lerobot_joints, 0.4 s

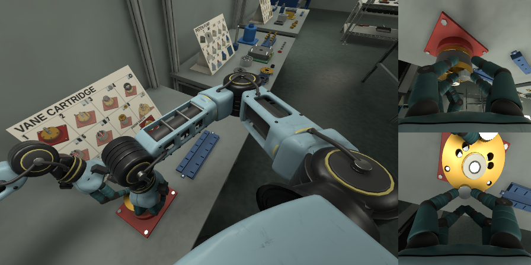R joints 82 26 -90 127 -98 92 -32, 301 -27 114, 0 0 -100, 68 -73 0, 17, tips 19 -16 130, 19 17 130, -19 6 130, -19 -4 131. L joints 80 41 -89 106 -77 69 35, 402 38 105, -20 -42 -88, 90 -43 0, 21, tips 19 19 131, 19 -18 131, -19 -19 131, -19 19 131. Torso joints 678. Base. Camera 117 -45 574, 53 -38 -76, -58 -81 0
{"right_j1.pos": 82.3, "right_j2.pos": 25.9, "right_j3.pos": -90.0, "right_j4.pos": 126.6, "right_j5.pos": -97.6, "right_j6.pos": 91.6, "right_j7.pos": -32.1, "right_grip.pos": 16, "right_thumb_x.pos": 18.5, "right_thumb_y.pos": -16.3, "right_thumb_z.pos": 130.4, "right_index_x.pos": 18.6, "right_index_y.pos": 17.3, "right_index_z.pos": 129.8, "right_middle_x.pos": -18.6, "right_middle_y.pos": 5.5, "right_middle_z.pos": 130.2, "right_ring_x.pos": -18.6, "right_ring_y.pos": -3.8, "right_ring_z.pos": 130.5, "left_j1.pos": 79.6, "left_j2.pos": 41.0, "left_j3.pos": -89.4, "left_j4.pos": 106.0, "left_j5.pos": -76.7, "left_j6.pos": 69.1, "left_j7.pos": 34.6, "left_grip.pos": 18, "left_thumb_x.pos": 18.6, "left_thumb_y.pos": 18.9, "left_thumb_z.pos": 130.7, "left_index_x.pos": 18.6, "left_index_y.pos": -17.8, "left_index_z.pos": 131.0, "left_middle_x.pos": -18.6, "left_middle_y.pos": -19.1, "left_middle_z.pos": 131.1, "left_ring_x.pos": -18.6, "left_ring_y.pos": 18.8, "left_ring_z.pos": 131.2, "t1.pos": 677.7, "forward.pos": 0.0, "left.pos": 0.0, "turn_left.pos": 0.0}

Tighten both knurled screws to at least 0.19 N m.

{"right_j1.pos": 82.4, "right_j2.pos": 25.8, "right_j3.pos": -89.9, "right_j4.pos": 126.6, "right_j5.pos": -97.6, "right_j6.pos": 91.7, "right_j7.pos": -31.9, "right_grip.pos": 2, "right_thumb_x.pos": 18.9, "right_thumb_y.pos": 6.7, "right_thumb_z.pos": 119.5, "right_index_x.pos": 17.6, "right_index_y.pos": -18.8, "right_index_z.pos": 107.8, "right_middle_x.pos": -18.6, "right_middle_y.pos": -27.4, "right_middle_z.pos": 105.2, "right_ring_x.pos": -18.6, "right_ring_y.pos": 30.1, "right_ring_z.pos": 103.7, "left_j1.pos": 79.6, "left_j2.pos": 41.0, "left_j3.pos": -89.3, "left_j4.pos": 106.0, "left_j5.pos": -76.7, "left_j6.pos": 69.1, "left_j7.pos": 34.5, "left_grip.pos": 7, "left_thumb_x.pos": 18.6, "left_thumb_y.pos": 12.6, "left_thumb_z.pos": 130.8, "left_index_x.pos": 18.6, "left_index_y.pos": -10.2, "left_index_z.pos": 131.0, "left_middle_x.pos": -18.6, "left_middle_y.pos": -20.5, "left_middle_z.pos": 131.0, "left_ring_x.pos": -18.6, "left_ring_y.pos": 18.8, "left_ring_z.pos": 130.6, "t1.pos": 677.7, "forward.pos": 0.0, "left.pos": -0.3, "turn_left.pos": 0.0}
